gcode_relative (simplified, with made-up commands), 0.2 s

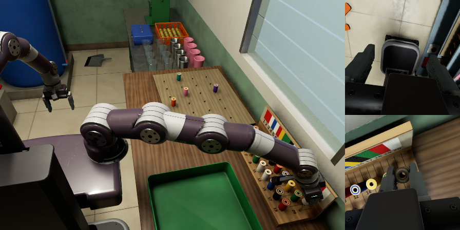R -173 -839 126, -9 -48 -87, -98 19 0, 25. L 514 51 55, 0 0 -100, 0 -100 0, 94. Base. Camera -461 -263 862, 71 -18 -68, -21 -98 5

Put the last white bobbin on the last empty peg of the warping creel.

T1 G91 G1 X-1.8 Y0.3 Z-1.1 A0.0 B0.0 C0.0 S21.2
